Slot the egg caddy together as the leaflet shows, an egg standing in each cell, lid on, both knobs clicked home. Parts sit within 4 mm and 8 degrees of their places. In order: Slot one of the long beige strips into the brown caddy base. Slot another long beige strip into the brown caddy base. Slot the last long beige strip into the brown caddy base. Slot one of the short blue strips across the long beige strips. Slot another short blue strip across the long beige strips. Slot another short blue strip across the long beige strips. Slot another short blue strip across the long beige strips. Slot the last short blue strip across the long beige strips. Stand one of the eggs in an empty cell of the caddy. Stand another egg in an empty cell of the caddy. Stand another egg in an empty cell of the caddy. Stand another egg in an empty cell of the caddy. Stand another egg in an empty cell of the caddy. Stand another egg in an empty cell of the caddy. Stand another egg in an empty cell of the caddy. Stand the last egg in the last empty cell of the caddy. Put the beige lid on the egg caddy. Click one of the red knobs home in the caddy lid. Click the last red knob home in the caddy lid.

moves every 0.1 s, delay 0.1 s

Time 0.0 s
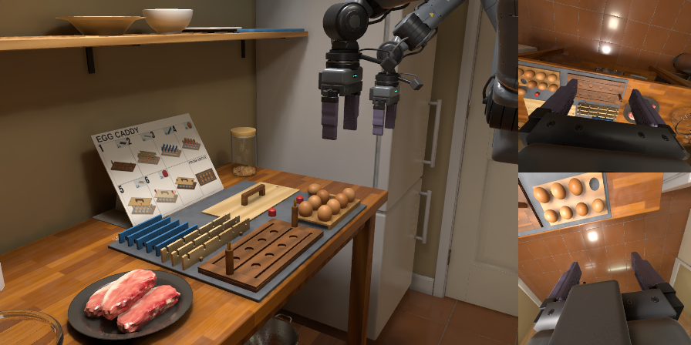C517 R591569581500600500554500584094e658459603 L542548484500600500446500416094e594471428

hold
R500498500 L500498500
R500494500e500494500 L500494500e500494500
R500488500e499487500 L500488500e500487500
R500482500e499481500 L500482500e500482500
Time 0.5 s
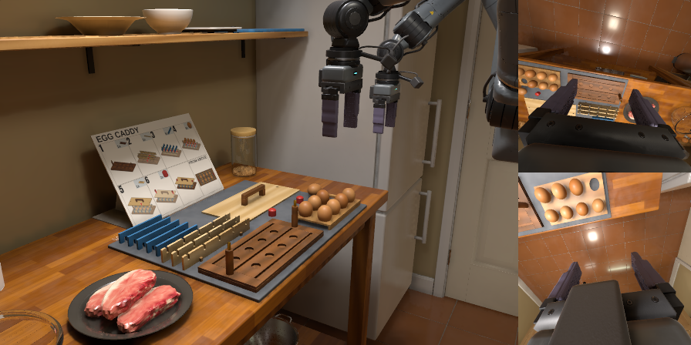C517 R592567581500600500554500584094e658458603 L542546484500600500446500416094e594470428

R500478500e501479500 L500477500e501479500
R500474500e503478500 L500474500e502477501
R500475500e502478500 L500476500e501478501
R500478500e500479500 L500479500e500479500
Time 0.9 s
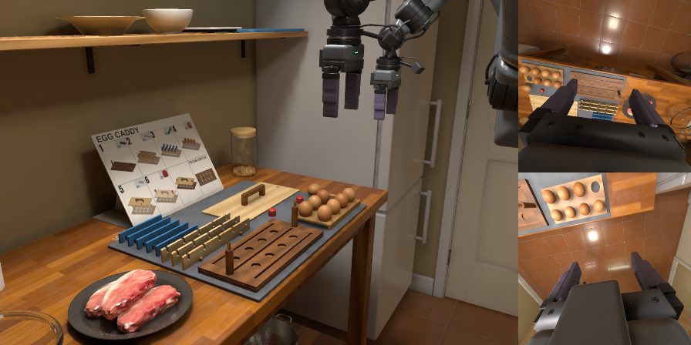C517 R592556581500600500554500584094e659449603 L542536484500600500446500416094e594461428

R500480500e499480500 L500480500e500479500
R500480500e500480500 L500480500e500479500
R500480500e500480499 L500479500e500480500
R500481500e499480500 L500481500e499481500
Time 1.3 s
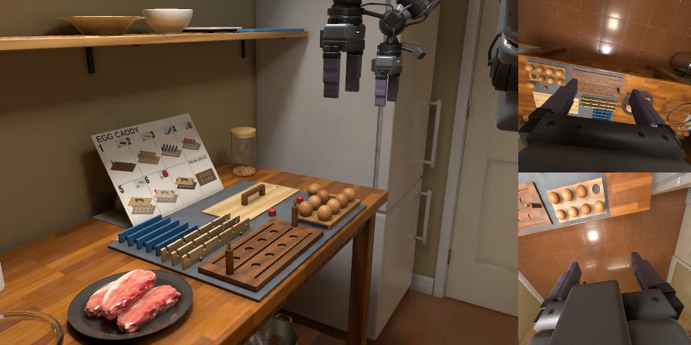C517 R592547581500600500554500584094e659440603 L542526484500600500446500416094e594452428

R500481500e499480500 L500481500e499480500
R500479500e500479500 L500479500e500479500
R500478500e500479500 L500478500e501479500
R500479500e500480500 L500480500e500479500
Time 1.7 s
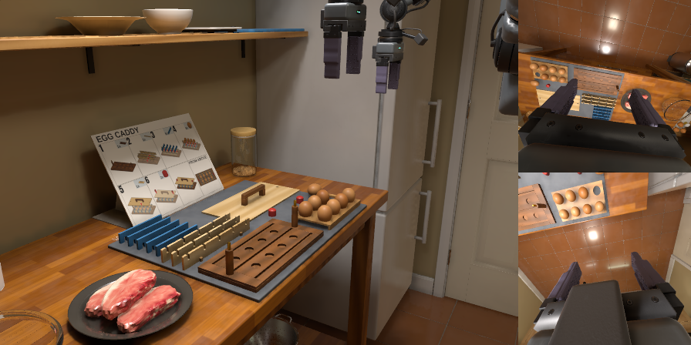C517 R592537581500600500554500584094e659429603 L542516484500600500446500416094e594440428

R500480500e499480500 L500480500e500480500
R500481500e499480500 L500480500e500480500
R500483500e498481500 L500482500e499481499
R500487500e496482500 L500488500e497483498
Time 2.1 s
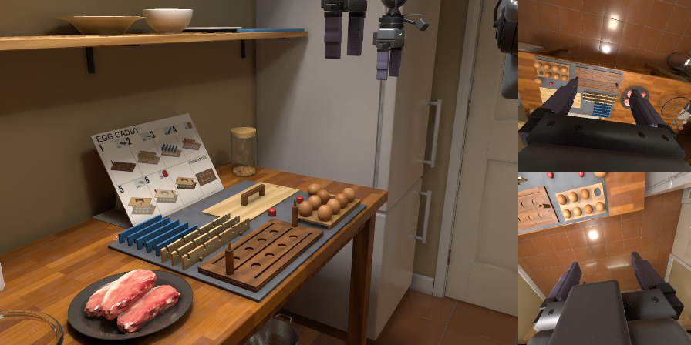C517 R591529581500600500554500584094e659420603 L542508484500600500446500416094e594432428

R500493500 L500494500
hold
hold
hold
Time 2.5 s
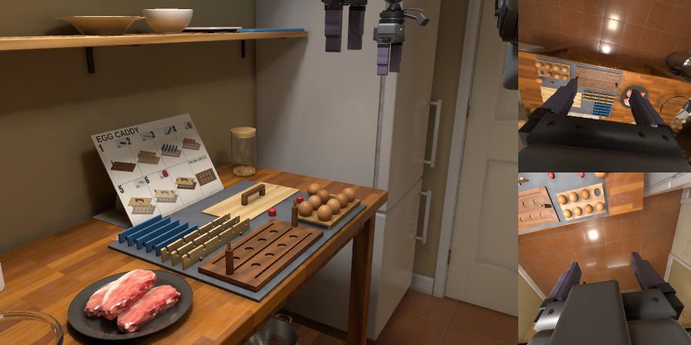C517 R592527581500600500554500584094e658418603 L542506484500600500446500416094e594429428

hold
hold
B500501497
B500503491
B499505482
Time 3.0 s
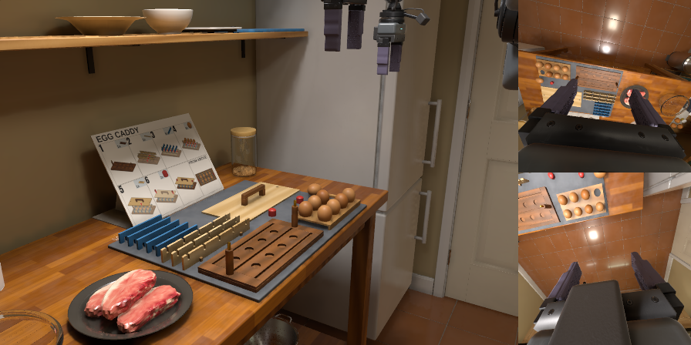C517 R592527582500600500555500583094e659417602 L542506485500600500445500417094e592429428

B498507472
B498510463
B498513455
B498515448
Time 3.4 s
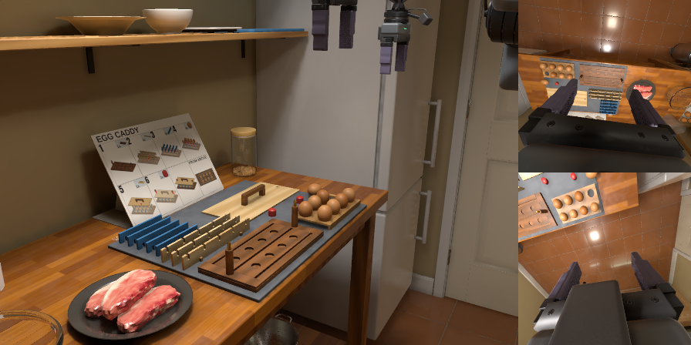C517 R596527585500600500562500578094e664417600 L537506493500600500437500422094e585429432

B498516441
B498518435
B497519430
B497520426
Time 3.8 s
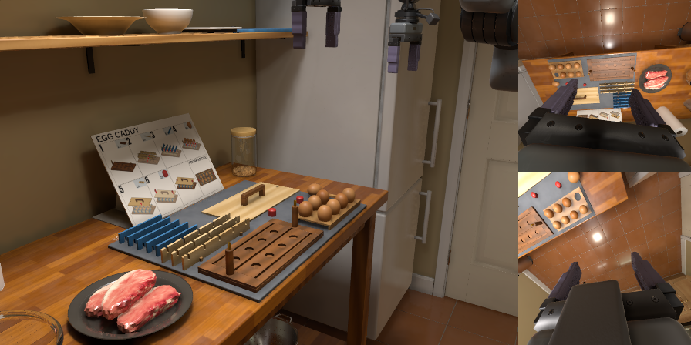C517 R606527591500600500576500565094e674417594 L531506511500600500424500435094e567429442

B497521423
B497522420
B497523419
B497522420
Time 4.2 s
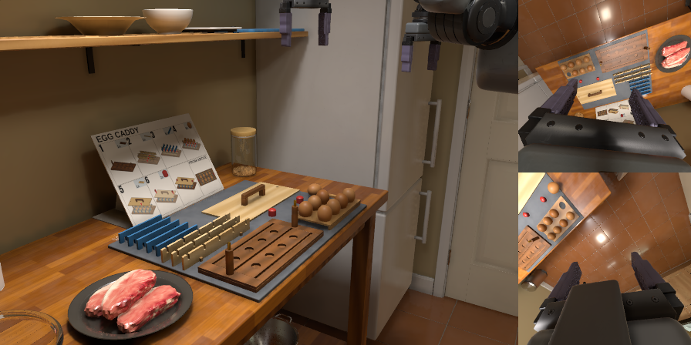C517 R620527596500600500589500545094e687417582 L528506536500600500411500455094e547429460

B498522422
L500500500 B498521424
B497520427
B497519431
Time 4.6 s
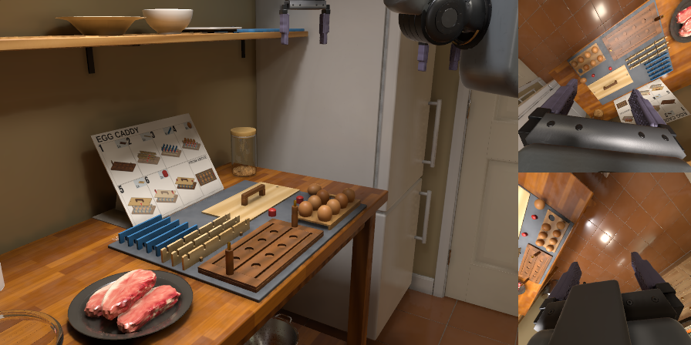C517 R634527597500600500597500523094e696417568 L530506561500600500403500477094e530429483

B497517437
B498516443
B498514450
B498512458
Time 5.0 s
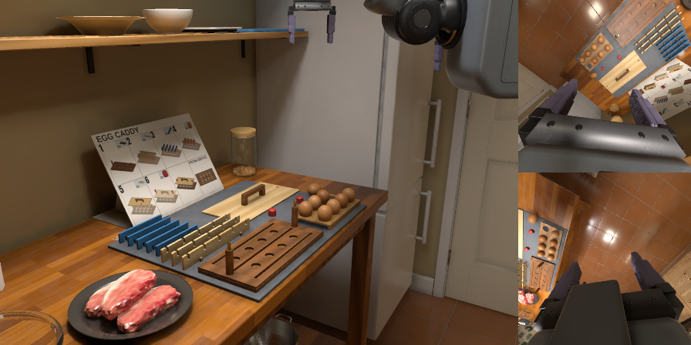C517 R646527596500600500600500502094e701417553 L538506581500600500400500498094e521429508

B498509466
B499506475
B500504484
hold
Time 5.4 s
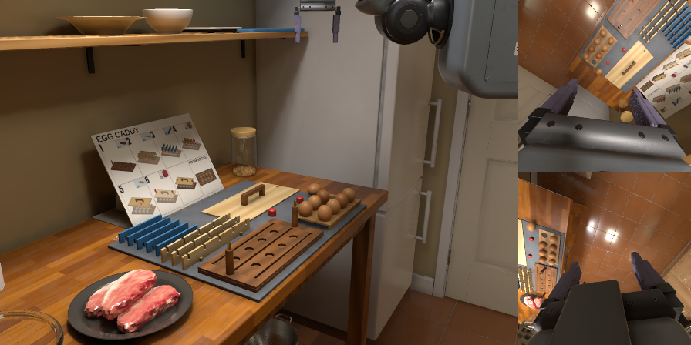C517 R651527594500600500600500494094e703417547 L542506589500600500400500506094e519429517

hold
hold
hold
L494510494500501500500
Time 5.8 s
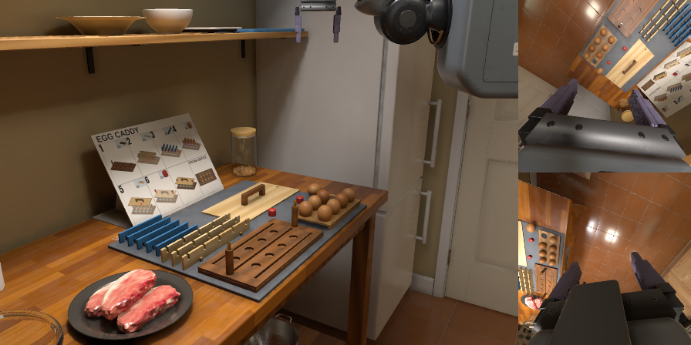C517 R651527594500600500600500494094e702417547 L542506589500600500400500506094e519429517

L487521488500502500460e489510489
L482530482500503500460e487512484
L479535479500505500460e491510480
L477538477500505500500e490512479
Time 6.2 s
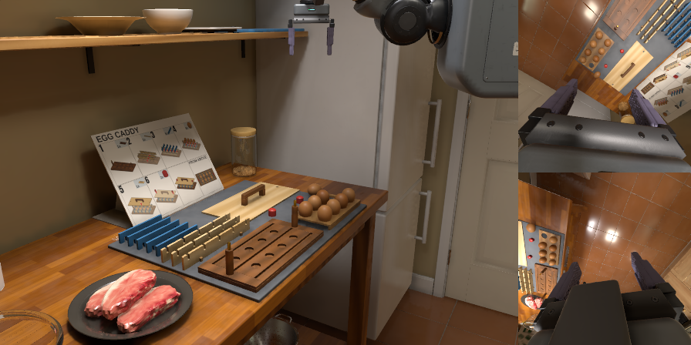C517 R651527594500600500600500494094e702417547 L534518582500600500401500511087e514434510

L475539476500505500460e487516480
L476539476500506500460
L476539476500506501466
L476539476500505501500
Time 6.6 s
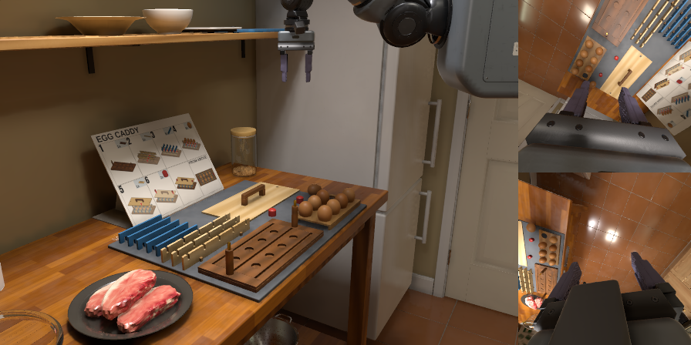C517 R651527594500600500600500494094e702417547 L524536571501600500402500520054e508442502

L476539477500505500500
L476539476500505500500
L475539476500505501500
L476539476500505501500
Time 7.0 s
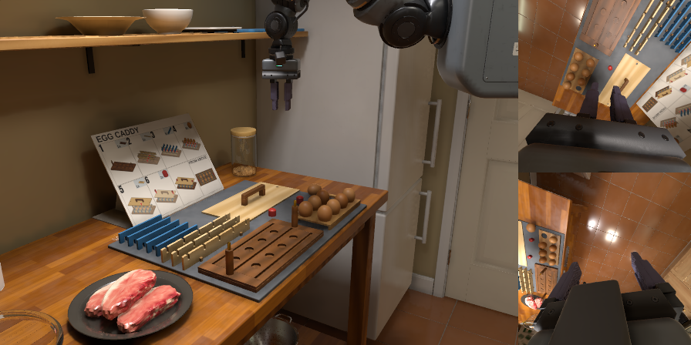C517 R651527594500600500600500494094e702417547 L514551562501600500404501526024e506446498

L476539477500506500500
L476538476500506500500
L476539476500505501500
L475539476500505501500
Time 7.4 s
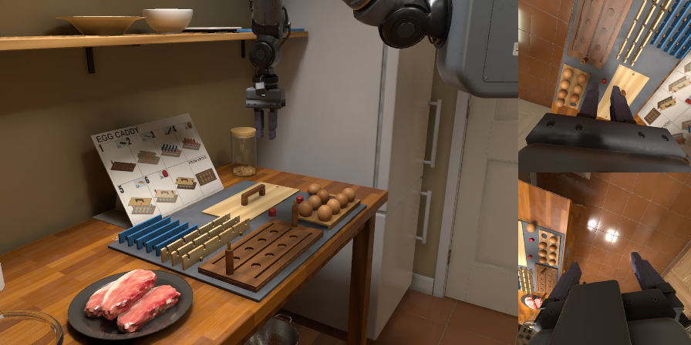C517 R651527594500600500600500494094e702417547 L503571551501600500407501535024e504450496

L475539477500505500500
L476539476501505500500
L476539476501506501500
L476538476500506501500
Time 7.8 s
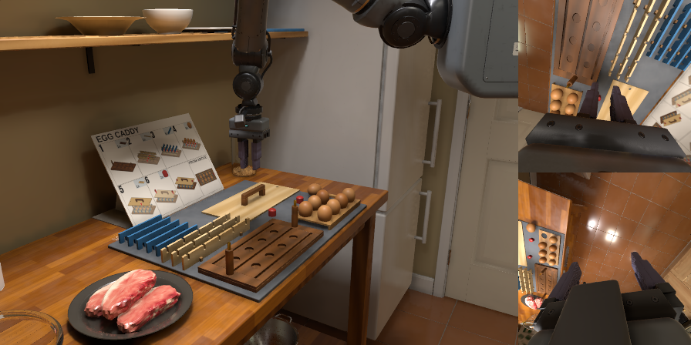C517 R651527594500600500600500494094e702417547 L493586541501600500409501542024e501455498

L476538477500505500500
L477538477500505500500
L478537478500505501500
L480533481500504501500
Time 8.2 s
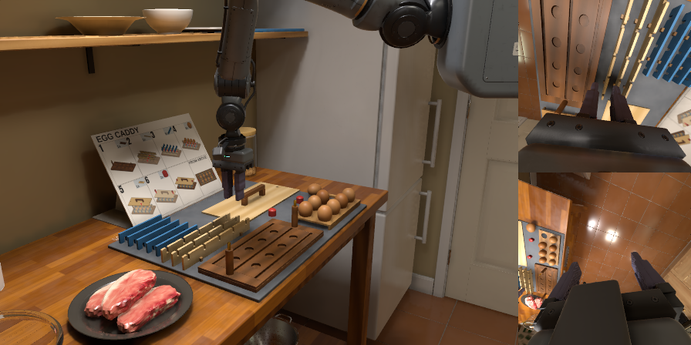C517 R651527594500600500600500494094e702417547 L482606530500600500414500550024e496466503

L482529483500504500500
L485525486500503500500
L489521489500502501500
L493516492
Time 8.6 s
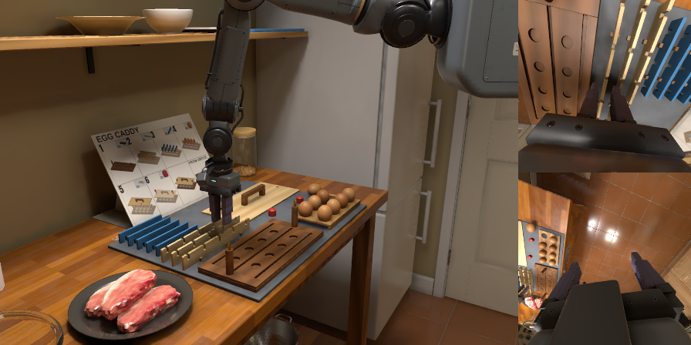C517 R651527594500600500600500494094e702417547 L475617524500600500416500554024e494475507

L495512495
L497507498
hold
hold
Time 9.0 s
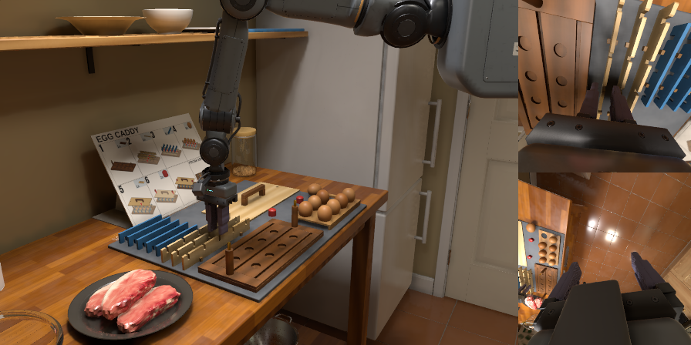C517 R651527594500600500600500494094e702417547 L474621522500600500416500555024e493478509

hold
L501506500
L501513500
L501516500
L500514500501500500476
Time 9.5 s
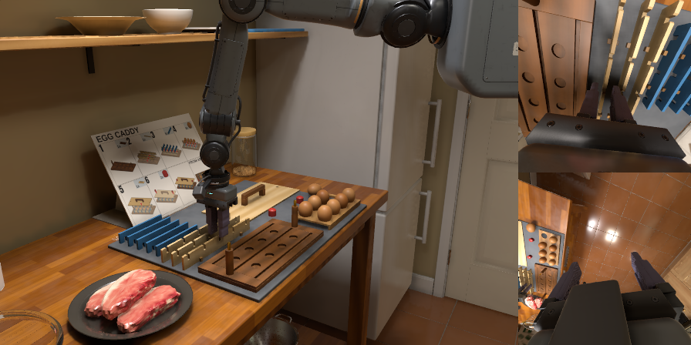C517 R651527594500600500600500494094e702417547 L474624522500600500416500554024e492482510

L500510500
L500505500
hold
L500500500
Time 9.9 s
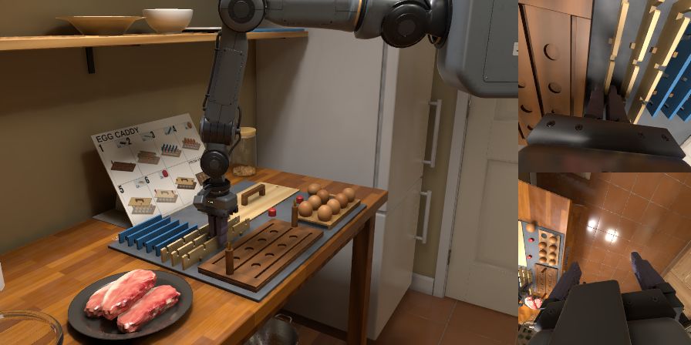C517 R651527594500600500600500494094e702417547 L474628522500600501416500555006e492485511

hold
hold
hold
hold
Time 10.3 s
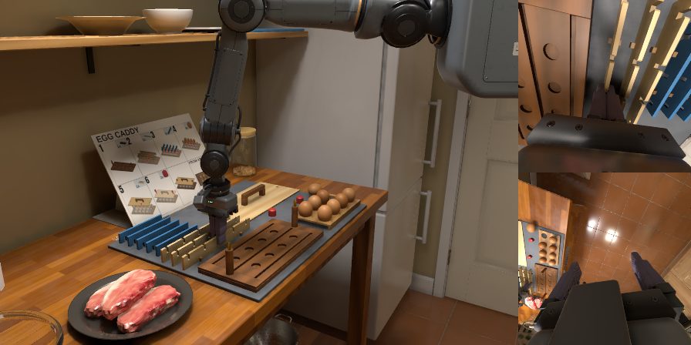C517 R651527594500600500600500494094e702417547 L474628522500600501416500554005e492485511

L500488500
L500475500
L500463499
L504456499
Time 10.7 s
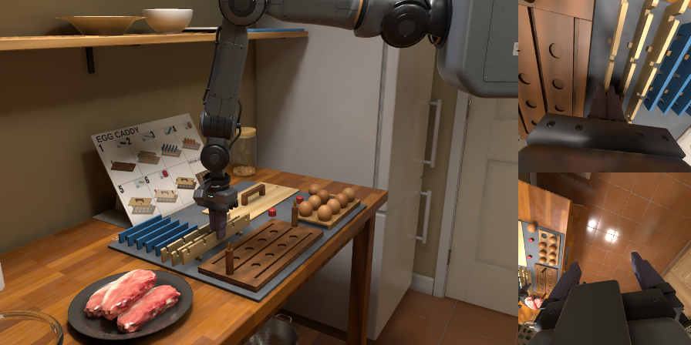C517 R651527594500600500600500494094e702417547 L474622522500600501416499554005e493480509

L510454496
L519458493
L531471489
L541484485
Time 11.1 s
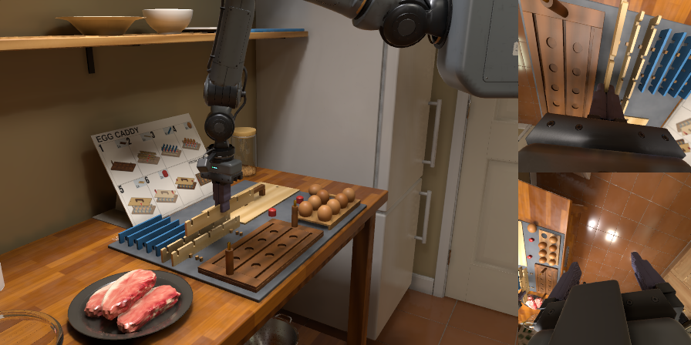C517 R651527594500600500600500494094e702417547 L480601520499600501416499554005e499459501

L546492483e508486489
L546495482
L547498482
L546502483
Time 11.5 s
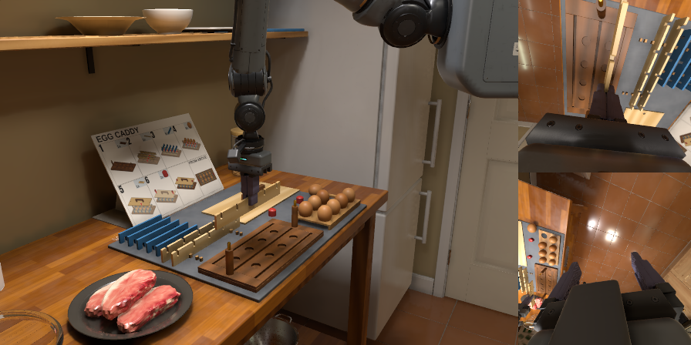C517 R651527594500600500600500494094e702417547 L500598513500600501416499555005e502454498

L538514486
L528528489499500499500
L517534494
L509533497
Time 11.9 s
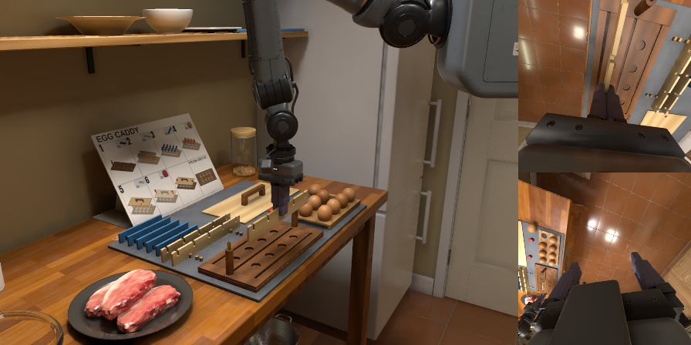C517 R651527594500600500600500494094e702417547 L514604507500600500416500554005e499460500

L504529498
L501525499
L500519500
L500514500
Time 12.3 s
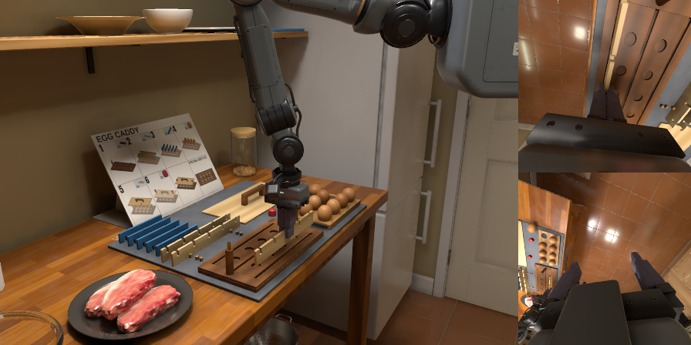C517 R651527594500600500600500494094e702417547 L517619506501600500416501554005e493477506

L500507500
hold
hold
L500503500501500500500
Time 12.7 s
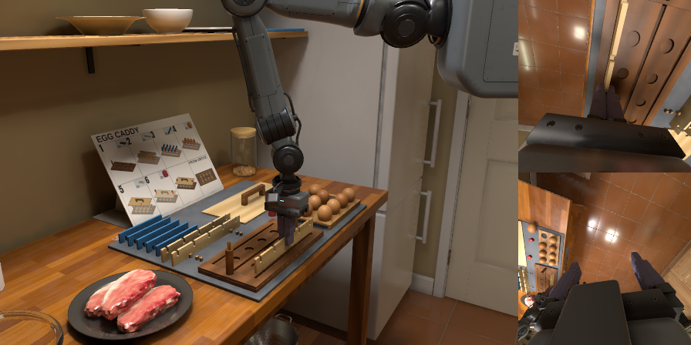C517 R651527594500600500600500494094e702417547 L517621506500600500416500554005e493479507

L500507500
L500507500
L499506500
L499506500
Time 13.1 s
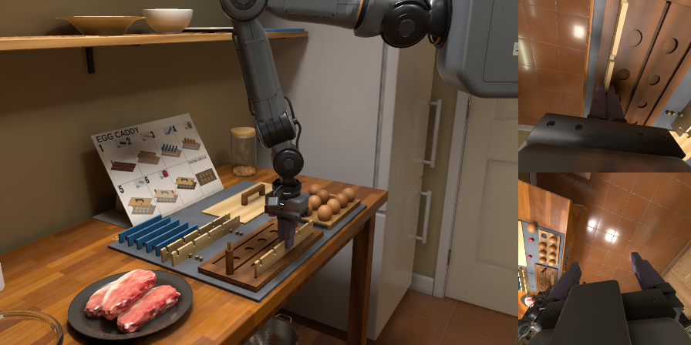C517 R651527594500600500600500494094e702417547 L517623507500600501416500554005e493481508

L500506500
hold
L500501500
hold
